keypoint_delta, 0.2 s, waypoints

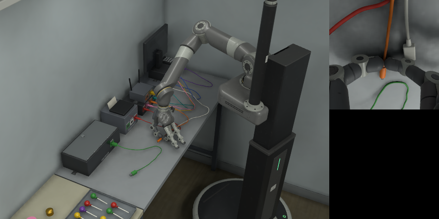R 2 1517 1786, -2 99 -16, 79 -8 -61, 0, tips 0 -13 158, 30 119 162, 0 10 160, -30 122 159. Base. Camera 1523, 1 60 80, 100 -1 0

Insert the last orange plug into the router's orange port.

R502499501498500502498501502t500500499i500505495m500499499r500503497 B500500500
